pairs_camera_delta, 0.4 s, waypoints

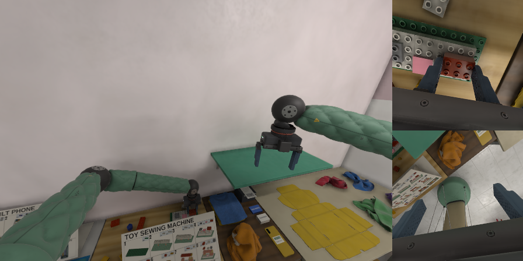R 290 127 489, 0 94 35, 99 6 -16, 110. L -26 545 887, 0 93 36, 98 -7 18, 46. Base. Camera 873, 0 -94 -35

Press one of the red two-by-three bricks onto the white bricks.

R: position x=+0 y=+0 z=+1 | L: position x=+0 y=+3 z=+2 rotation rx=-0.1 ry=+0.0 rz=-0.1 grip=-12 | base forward=+0 left=+0 turn_left=+0.0
